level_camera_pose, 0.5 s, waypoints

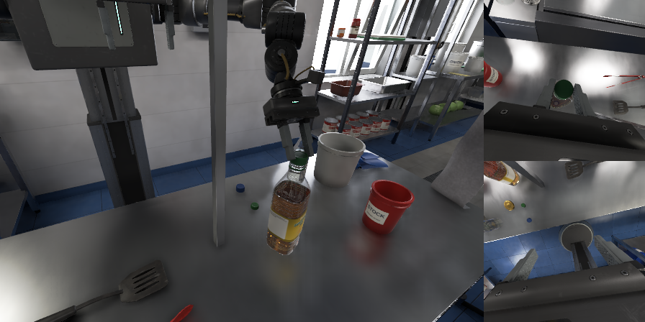R -213 60 569, 0 100 0, -88 0 -48, 110. L 137 246 444, 22 77 -60, -94 0 -34, 35. Camera 533, 2 52 85, 100 -5 0
R447515392500600500412500452110 L534562361522577440406500466035

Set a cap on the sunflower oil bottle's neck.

L534563361522577440406500466056
